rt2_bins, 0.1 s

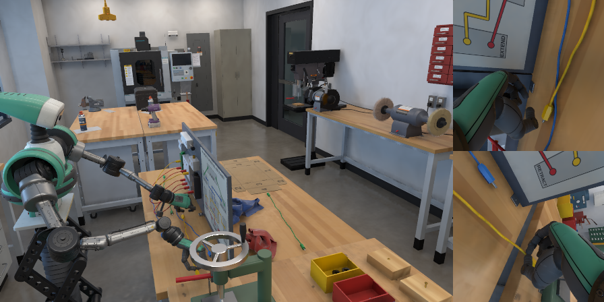R 545 -457 50, 0 -46 -89, 100 -1 0, 0, tips 18 38 106, 20 51 108, 7 44 65, -10 42 58, -21 41 53. L 595 47 36, 26 54 -80, -93 36 -6, 8, tips 17 -30 107, 18 -64 108, 6 -43 74, -10 -40 66, -21 -39 59. Base. Camera 378 -1476 854, 27 91 -31, 96 -29 -4

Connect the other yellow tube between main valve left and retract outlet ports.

0 128 128 128 128 128 128 255 128 128 128 128 128 128 128 128 128 128 128 128 128 128 128 127 129 127 125 129 132 230 128 129 128 128 126 128 128 128 128 128 128 128 128 128 128 128 128 128
